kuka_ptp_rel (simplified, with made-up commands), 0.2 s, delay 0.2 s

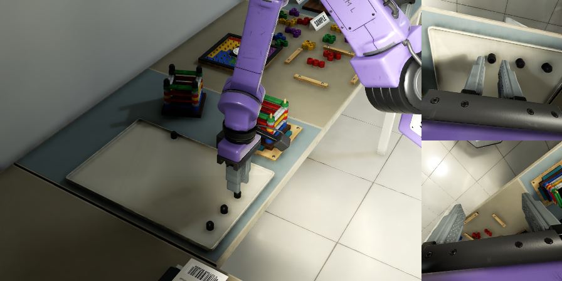R joints 151 10 56 112 -13 -73 88, 359 8 1042, 0 0 -100, 0 100 0, 94. L joints 151 20 -34 135 9 -12 -13, 286 422 828, 0 0 -100, -48 88 0, 25. Torso joints 725. Base. Camera -453 886 1622, 69 -37 -62, -48 -88 0

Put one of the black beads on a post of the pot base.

R: PTP_REL {A1 0.08, A2 0.08, A3 0.01, A4 0.14, A5 -0.02, A6 0.04, A7 0.02}
L: PTP_REL {A1 -2.26, A2 1.63, A3 0.85, A4 -0.88, A5 -0.59, A6 2.09, A7 -0.64}
